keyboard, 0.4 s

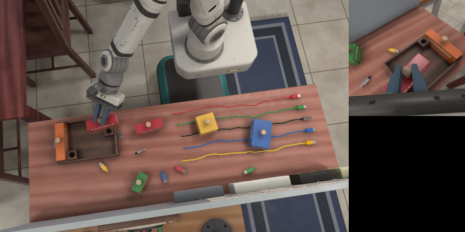R -256 943 223, -33 67 -66, -89 -1 45, 17. Camera 1099, 0 97 24, 100 0 0

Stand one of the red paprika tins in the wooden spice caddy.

> a31 f33 w14 i1 e6 l1 x17
